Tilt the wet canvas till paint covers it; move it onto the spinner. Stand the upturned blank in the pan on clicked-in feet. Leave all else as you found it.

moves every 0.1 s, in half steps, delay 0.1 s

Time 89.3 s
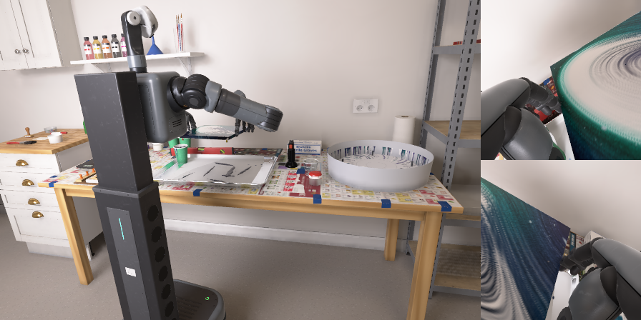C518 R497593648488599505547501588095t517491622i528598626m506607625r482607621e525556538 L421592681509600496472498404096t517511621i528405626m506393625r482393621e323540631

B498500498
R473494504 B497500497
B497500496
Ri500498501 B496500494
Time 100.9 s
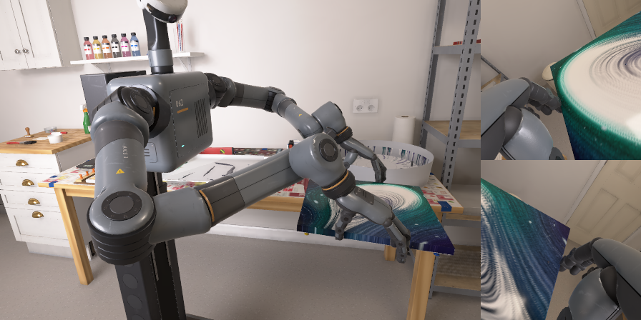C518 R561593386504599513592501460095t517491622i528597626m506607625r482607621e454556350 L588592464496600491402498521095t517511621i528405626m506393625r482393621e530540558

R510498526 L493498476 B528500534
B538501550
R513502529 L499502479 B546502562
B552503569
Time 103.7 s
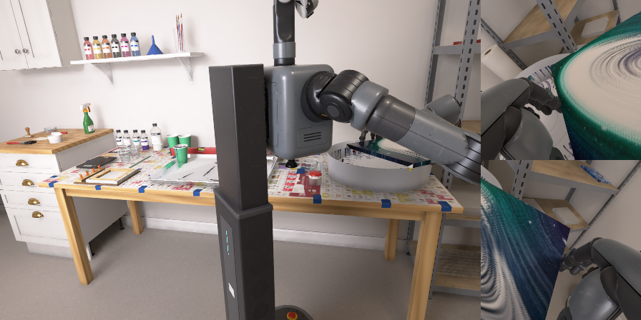C518 R673593497495599513595501532095t517491622i528597626m506607625r482607621e619556399 L640592573503600491414498449095t516511621i528405626m506393625r482393621e534540604

B507502506
Rt513500500 B507502506
B507502506
B508502508
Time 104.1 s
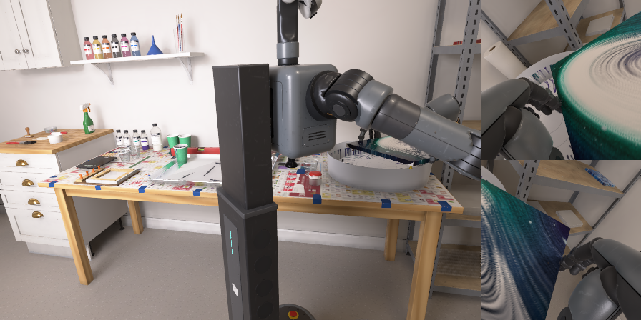C518 R675593502495599512594501534095t517491622i528597625m506607625r482607621e623556402 L641592578504600491415498447095t516511621i528405626m506393625r482393621e534540605

Ri500496501 B509502509
Ri500495501 B510502510
B510502508
B510502508
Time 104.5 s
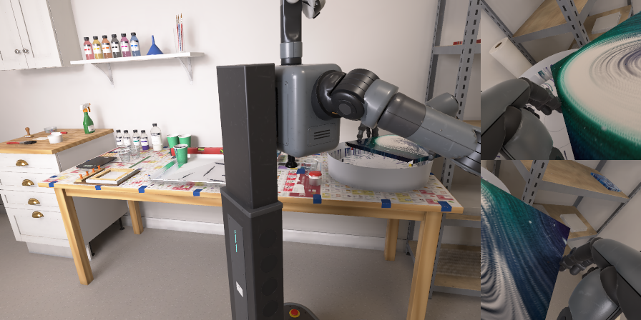C518 R678593509494599512593501538095t518491622i528597625m506607625r482607621e629556407 L640592583504600491417498444095t516511621i528405626m506393625r482393621e533540607

Ri499495501 B511502508
Ri499494501 B511502508
B511501508
B511501508
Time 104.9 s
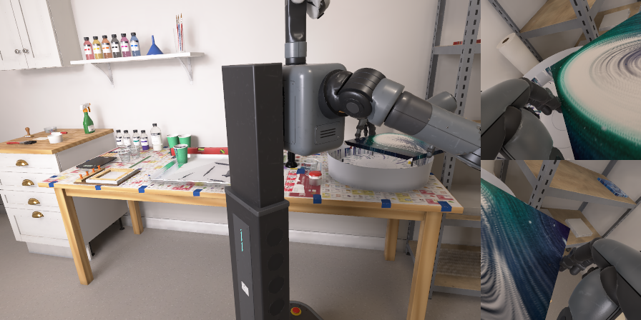C518 R680593517494599512591501541095t518491622i528597625m506607625r482607621e636556413 L640592589504600491419498441095t516511621i528405626m506393625r482393621e532540609

B511501509
B511501510
B511501509
B512501509
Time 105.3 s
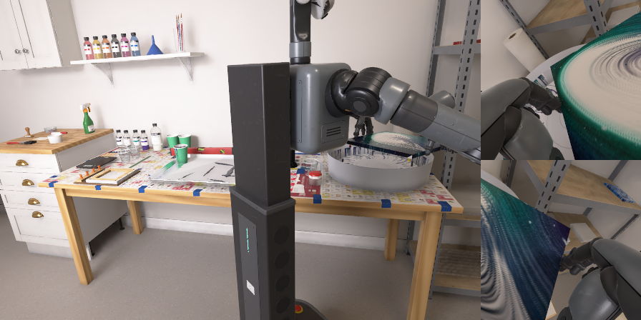C518 R683593525493599512590501544095t517491622i528597625m506607625r482607621e642556420 L640592596505600491421498438095t516511621i528405626m506393625r482393621e531540612

B512501509
B511501509
B510501508
B511501509
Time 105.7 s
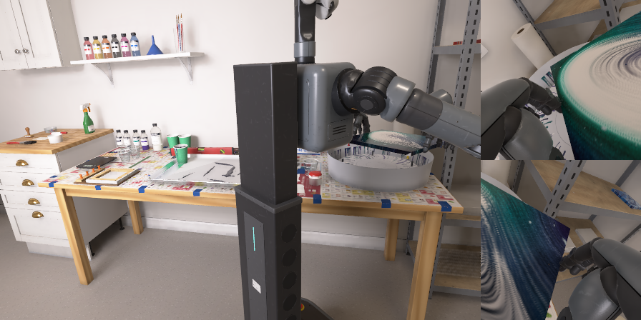C518 R685593533493599511588501548095t517491622i528597625m506607625r482607621e649556426 L640592603505600491424498435095t516511621i528405626m506393625r482393621e530540614

B511501509
L511494478 B510501508
Rt512500500 Li500504501 B510501507
B510501508
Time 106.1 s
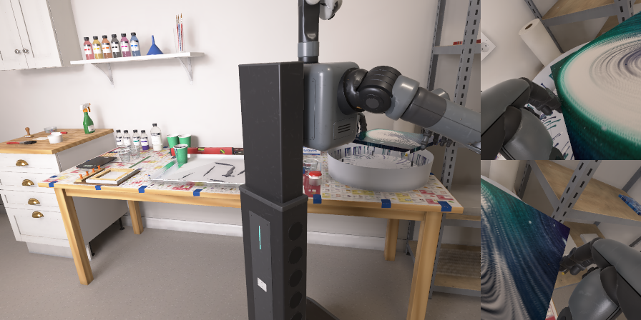C518 R687593542492599511586501551095t517491622i528597625m506607625r482607621e655556433 L639592609505600491426498432095t516511621i528405626m506393625r482393621e529540616

B509501508
B509501507
Li500503501 B508501508
B508501508
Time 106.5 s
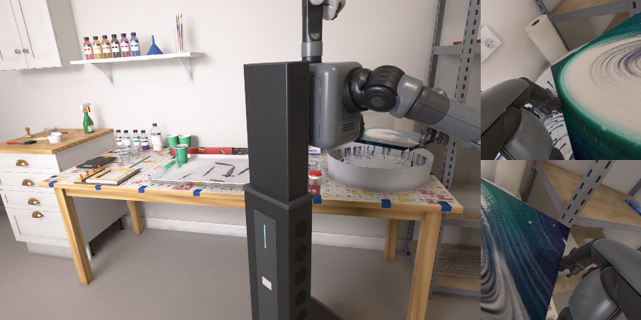C518 R689593549492599511584501554095t517491622i528597625m506607625r482607621e660556440 L638592614506600492429498430095t516511621i528405626m506393625r482393621e528540618

Li500503500 B508501507
Li500503500 B507501507
Li500501500 B506501506
B506501507
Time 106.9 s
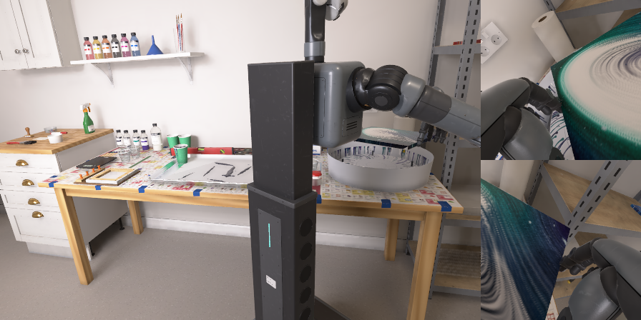C518 R690593555492599511583501556095t517491622i528597625m506607625r482607621e664556445 L638592619506600492431498428095t516511621i528405626m506393625r482393621e527540620

Li500501500 B506501508
Li500501500 B505501506
Li500501500 B505501505
Li500500501 B504501506
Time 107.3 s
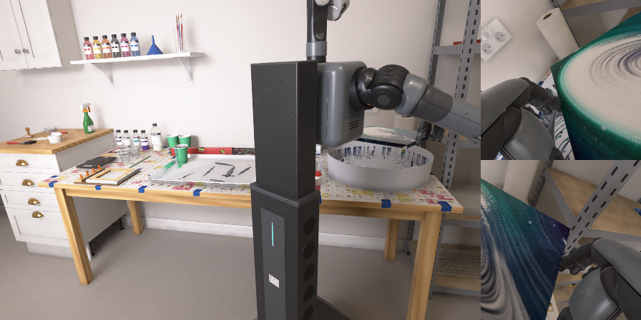C518 R691593559492599510582501558095t517491622i528597625m506607625r482607621e667556449 L637592623506600492432498427096t516511621i528405626m506393625r482393621e527540621

B503501505
Li500501500 B503501505
Li500500499
Li500498499 B501501504
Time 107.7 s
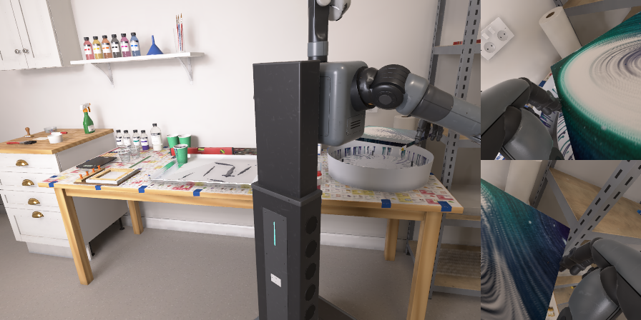C518 R691593562491599510581501559095t517491622i528597625m506607625r482607621e669556452 L637592625506600492433498426096t517510621i528404626m506393625r482393621e527540622

Li500499500 B501501503
hold
B503501504
Li500498499 B511501514
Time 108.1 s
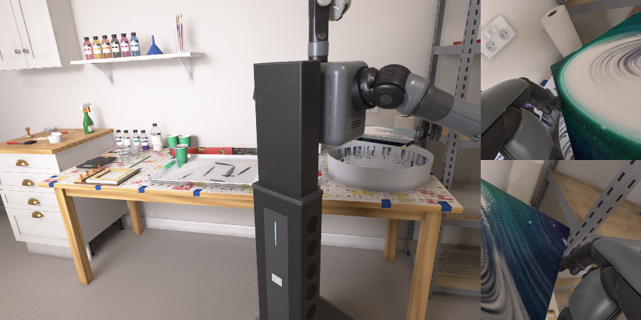C518 R691593564491599510580501559095t517491622i528597625m506607625r482607621e670556453 L637592626506600492433498425096t517510622i528403626m506393625r482393621e526540622

Li500496499 B520501524
R480498525 Li500497499 B522501520
Li500498500 B514501504
R477496512 Li500498499
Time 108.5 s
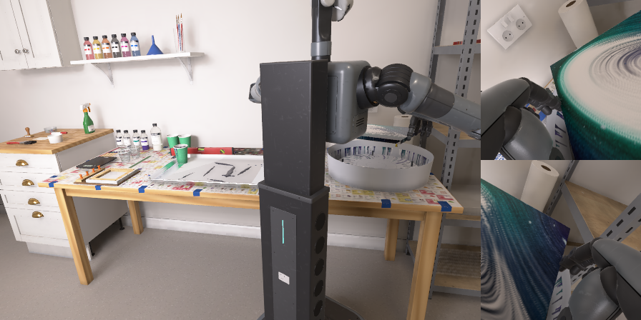C518 R690593580491599510575501566095t517491622i528597625m506607625r482607621e678556468 L631592637507600493440498420096t517510622i528402626m506393625r482393621e521540625

Li500497499
Li501495498
Li500497499
hold
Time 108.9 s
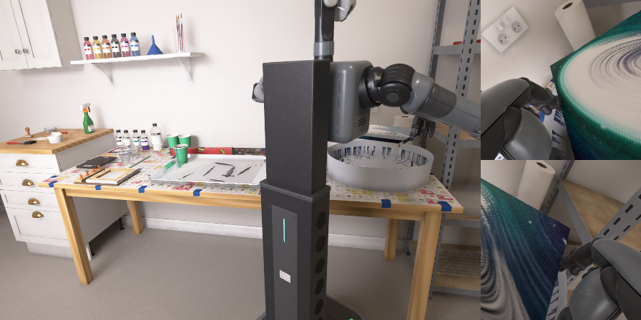C518 R693592576491599510577500564095t517491622i528597625m506607625r482607621e678556466 L635591635506600493438498422096t517509622i528402625m506393625r482393621e525540626

Li500498500
hold
Li500499500
Li500498499
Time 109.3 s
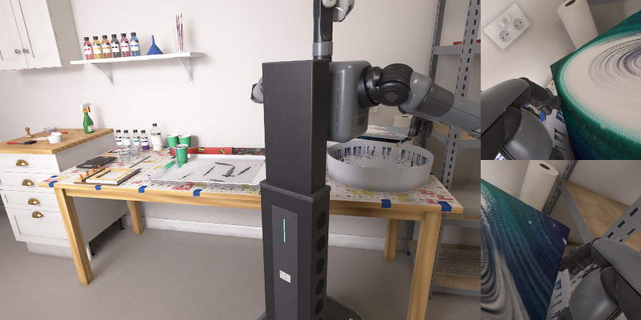C518 R692593579491599510576501565095t517491622i528597625m506607625r482607621e678556467 L634593638506599492439498421096t517509622i528402626m506393625r482393621e524540626

Li500497499 B500500500
Li500495498
hold
Li500496499
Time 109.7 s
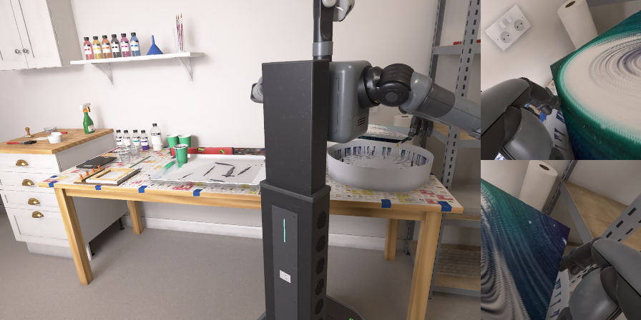C518 R692593579491599510576501565095t517491622i528597625m506607625r482607621e678556467 L633592637506600492439498421096t517509622i528402625m506393625r482393621e524540626

Li500497500
Li500498500
Li500499500
hold
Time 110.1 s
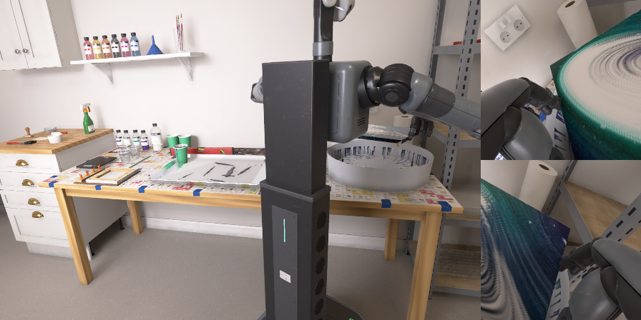C518 R692593579491599510576500565095t517491622i528597625m506607625r482607621e678556467 L633592637506600492439498421096t517509622i528401625m506393625r482393621e524540626

hold
Li500498499
hold
hold
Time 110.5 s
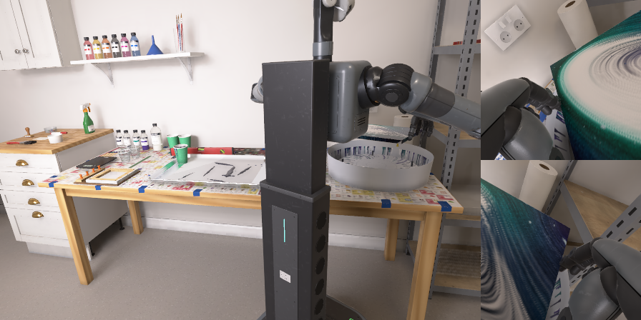C518 R692593579491599510576501565095t517491622i528597625m506607625r482607621e678556467 L633592637506600492439498421096t517509622i528402626m506393625r482393621e524540626

hold
Li500498500
Li500499500
hold
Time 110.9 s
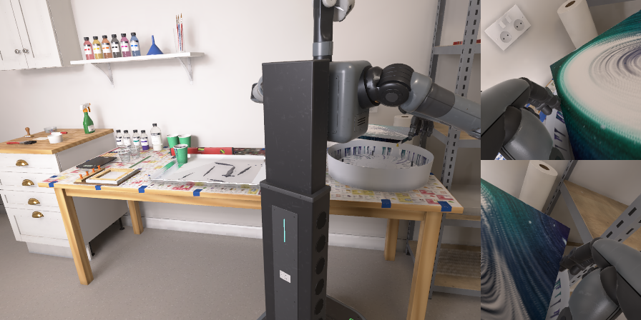C518 R692593579491599510576501565095t517491622i528597625m506607625r482607621e678556467 L633592637506600492439498421096t517509622i528402625m506393625r482393621e524540626

hold
Li500499500
hold
Li500499500
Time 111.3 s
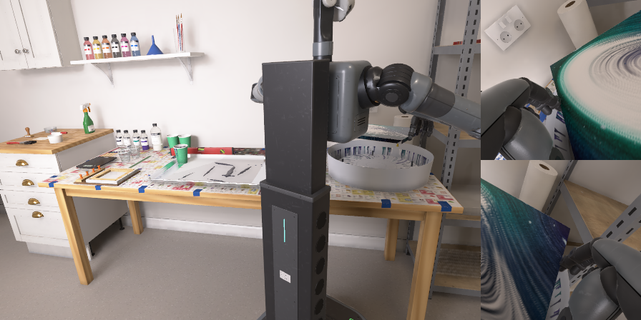C518 R692593579491599510576501565095t517491622i528597625m506607625r482607621e678556467 L633592637506600492439498421096t517510622i528402625m506393625r482393621e524540626

hold
hold
hold
hold
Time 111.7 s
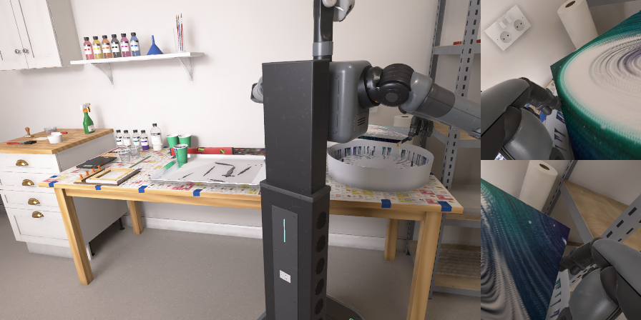C518 R692593579491599510576501565095t517491622i528597625m506607625r482607621e678556467 L633592637506600493439498421096t517510622i528402626m506393625r482393621e524540626

hold
hold
Li500498499
hold
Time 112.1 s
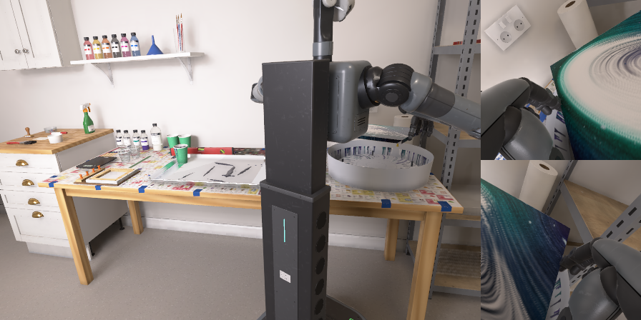C518 R692593579491599510576501565095t517491622i528597625m506607625r482607621e678556467 L633592637506600493439498421096t517510622i528402626m506393625r482393621e524540626

hold
hold
hold
Li500499500
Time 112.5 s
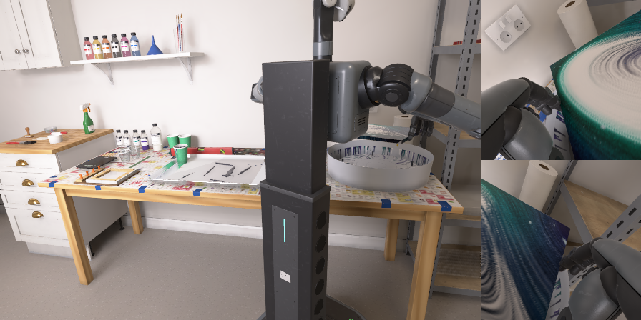C518 R692593579491599510576501565095t517491622i528597625m506607625r482607621e678556467 L633592637506600492439498421096t517510622i528402625m506393625r482393621e524540626

hold
Li500499500
Li500501500
hold
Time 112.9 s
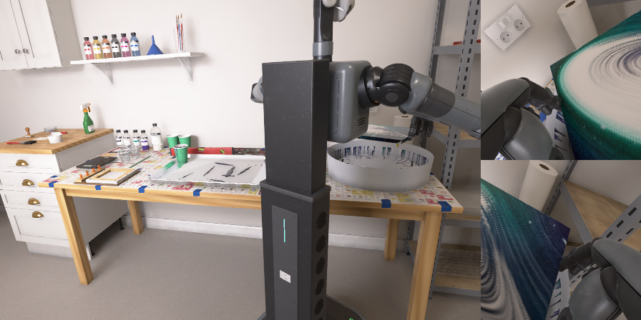C518 R692593579491599510576501565095t517491622i528597625m506607625r482607621e678556467 L633592637506600492439498421096t517510622i528402625m506393625r482393621e524540626

hold
hold
R480500517505494504500 L514496480498496496500
R487504528505488504500 L512500479498492496500
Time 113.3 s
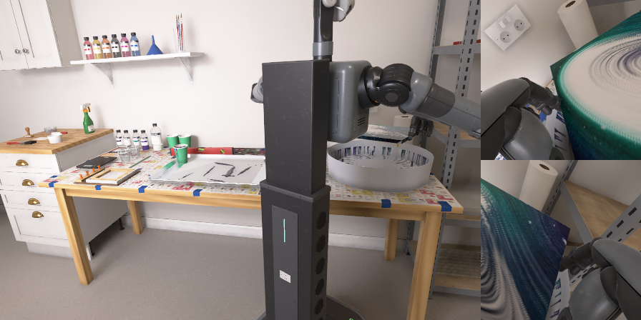C518 R692593579491599510576501565095t517491622i528597625m506607625r482607621e678556467 L633592637506600492439498421095t517510622i528403625m506393625r482393621e524540626

R497506541503482503500 L509508479498484496500i500501500
R509512562504472501500 L505516478499474494500
R514522577507466501500 L505522478499468494500i500501501
R515526588507462501500 L508522475501464496500i500501501
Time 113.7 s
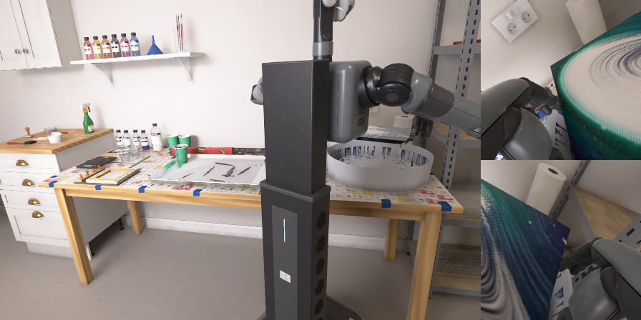C518 R696595585490599509569500573095t518491622i528597625m506607625r482607621e679556471 L632595636508599493448499415095t516510622i528404625m506393625r482393621e524543625

R510526589507462501500 L512524473501464496500i500502501
R504530583507464501500 L515530476499468494500i500502500
R494534567504472501500 L516534477499474494500
R482542550504480501500 L518540478499482494500i500500499
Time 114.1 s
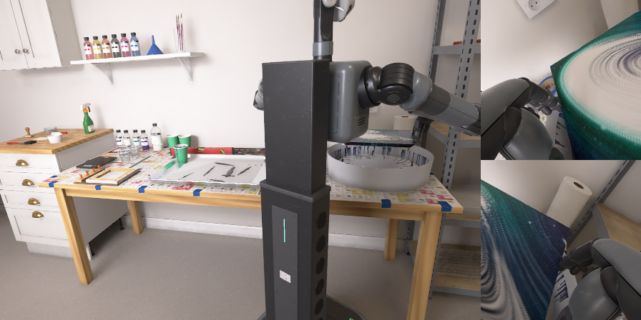C518 R705602600489599508549499587095t518491622i528597625m506607625r482607621e679555486 L630603635510599497469500405095t516510621i528404626m506393625r482393621e527549624

R475546531506488502500 L520540483498490496500
R472538518 L520528485
R470524514 L520512488i500500501
L520500488i500501501
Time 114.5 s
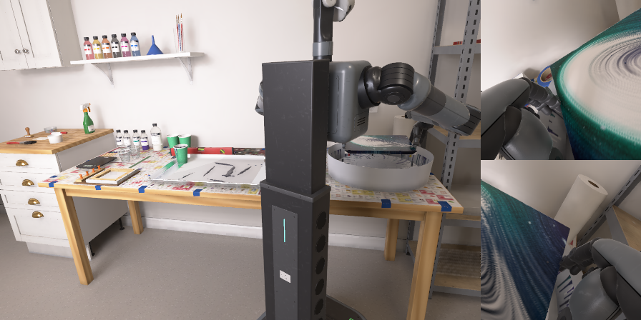C518 R707611605489599508543498590095t517491622i528597625m506607625r482607621e677557492 L630612634510599498477500403095t516510622i528404625m506393625r482393621e529555622

Li500502501
hold
hold
Li500501500
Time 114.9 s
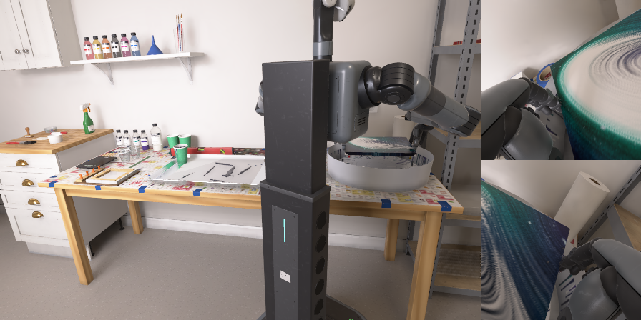C518 R707613605489599508543498590095t517491622i528597626m506607625r482607621e677558492 L630614634510599498477500403095t516510622i528403626m506393625r482393621e529555621

hold
Rt513500500 Li500500499
hold
hold
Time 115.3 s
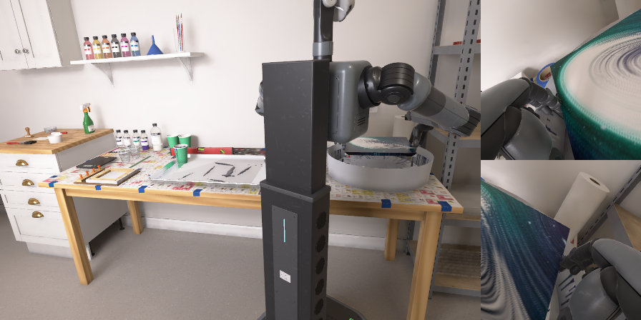C518 R707613605489599508543498590095t517491622i528597626m506607625r482607621e677558492 L630614634510599498477500403095t516510622i528403626m506393625r482393621e529555621

R470498514 Li500500501
Li500501501
Li500502501
hold
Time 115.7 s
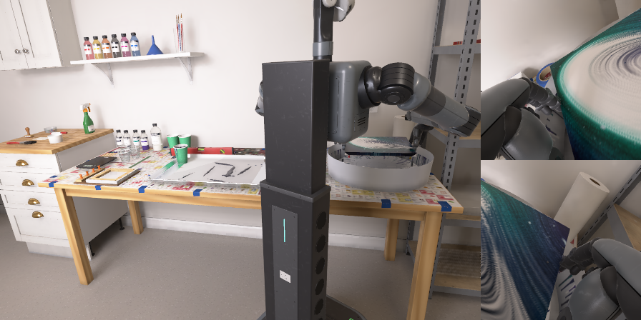C518 R707613605489599508543497590095t517490622i528597626m506607625r482607621e677558492 L630614634510599498477500403095t516510622i528403626m506393625r482393621e529555621

hold
hold
Li500501500
hold
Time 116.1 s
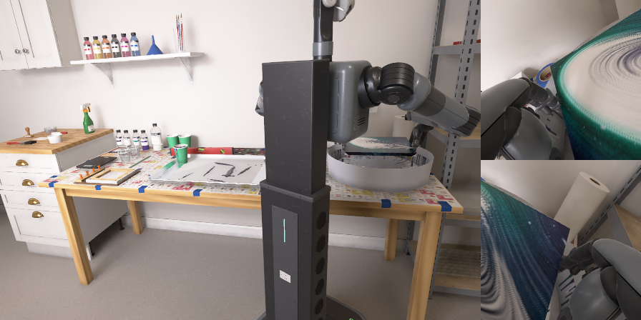C518 R707613605489599508543498590095t517490622i528597626m506607625r482607621e677558492 L630614634510599498477500403095t516510622i528403626m506393625r482393621e529555621

hold
hold
Li500501500
Li500501500
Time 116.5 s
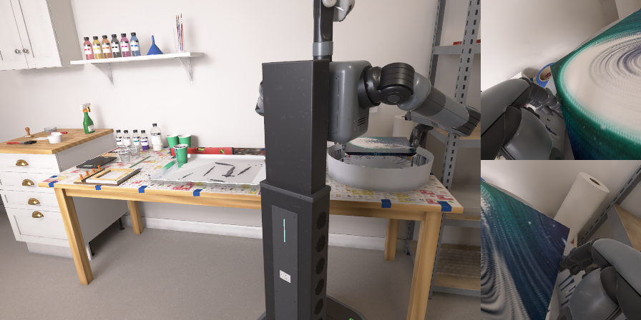C518 R707613605489599508543498590095t517490622i528597626m506607625r482607621e677558492 L630614634510599498477500403095t516510622i528403626m506393625r482393621e529555621

hold
hold
hold
hold
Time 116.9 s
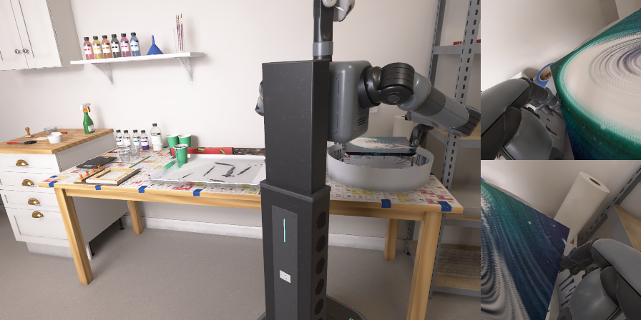C518 R707613605489599508542497590095t517490622i528597626m506607625r482607621e677558492 L630614634510599498477500403095t516510622i528403625m506393625r482393621e529555621

hold
hold
hold
Li500502501
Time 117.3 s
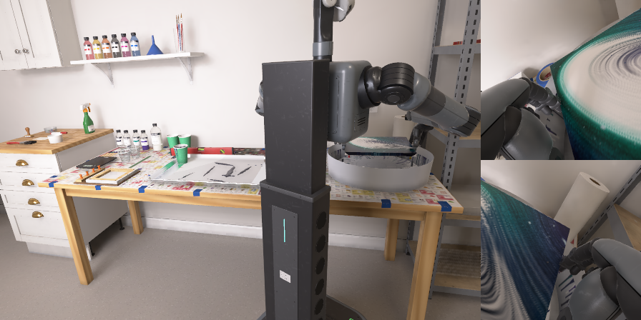C518 R707613605489599508543497590095t517490622i528597626m506607625r482607621e677558492 L630614634510599498477500403095t516510622i528403625m506393625r482393621e529555621

hold
hold
Li500502500
hold
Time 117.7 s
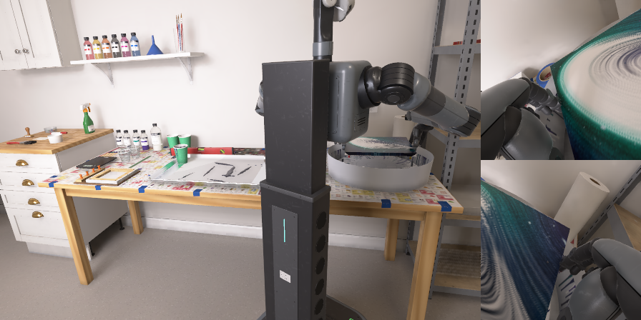C518 R707613605489599508543498590095t517490622i528597626m506607625r482607621e677558492 L630614634510599498477500403095t516510622i528403626m506393625r482393621e529556621

hold
Li500502501
hold
hold
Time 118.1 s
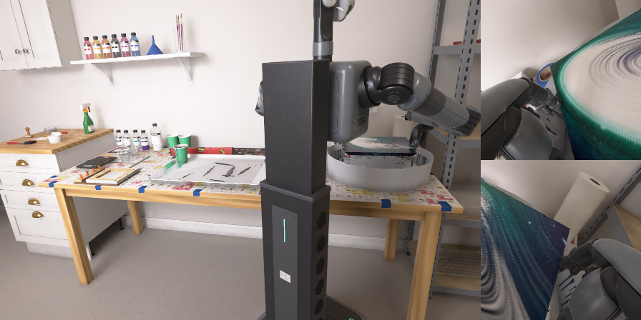C518 R707613605489599508542498590095t517490622i528597626m506607625r482607621e677558492 L630614634510599498477500403095t516510622i528403626m506393625r482393621e529556621

Li500500499
Li500499499
Li500498499
Li500500501
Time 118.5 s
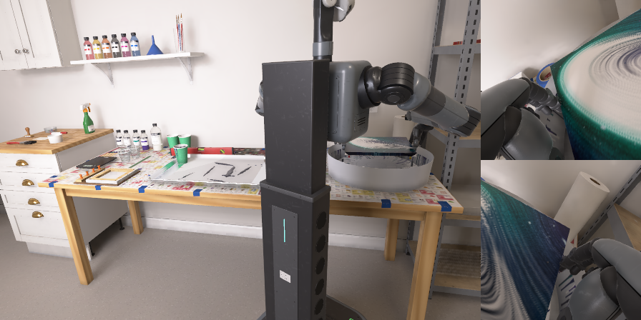C518 R707613605489599508543498590095t517490622i528597626m506607625r482607621e677558492 L630614634510599498477500403095t516510622i528403626m506393625r482393621e529556621

R469498513
R469506519505492504500 L517496486498496496500i500501500
R469514521505490504500 L514502480500492497500i500498499
R469528521503490505500t513500500 L515516481i500496498
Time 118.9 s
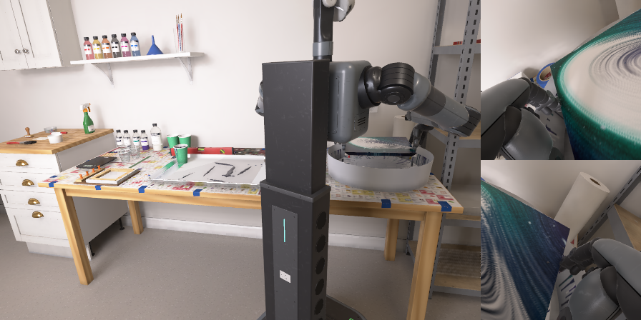C518 R707613605489599508542497591095t517490622i528597626m506607625r482607621e677558493 L630614634510599498477500403096t516510622i528402626m506393625r482393621e529556621

R470540517 L518530484498496496500i501494498
R469548516 L519538487498496496500i501492497
R469550513 L519540487i501491497
R469542513 L520532488i501490496
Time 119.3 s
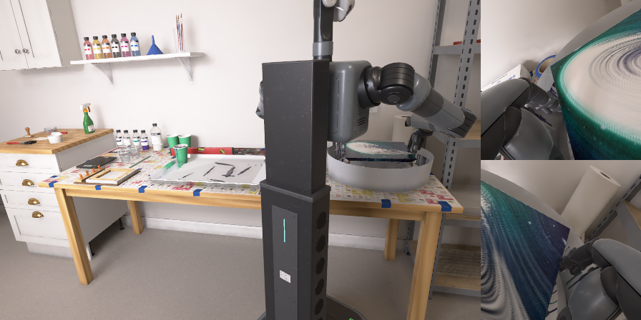C518 R707621606488599508539498592095t518490622i528596626m506607625r482607621e675560496 L629622632510600499480501402096t516510622i528402626m506393625r482393621e530560619

R469532513 L520522488i501489496
R469524513t513501500 L522514489i501489496
R470520514 L522510489i501489495
R470514514 L522504489i501490496
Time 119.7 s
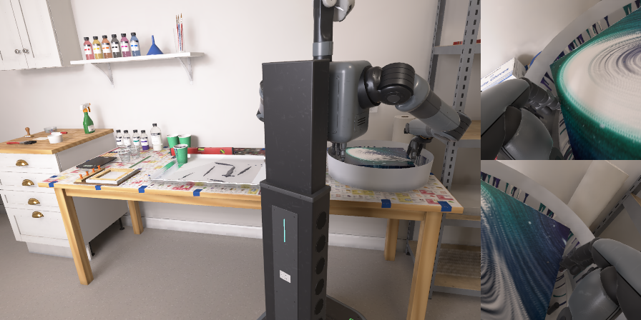C518 R707629606488599508539497592095t518490622i528596626m506607625r482607621e673563497 L629629632509600499480501402096t516508622i529398625m506393625r482393621e531563617

R470510514t512500500 L522500489i501491496
hold
hold
hold
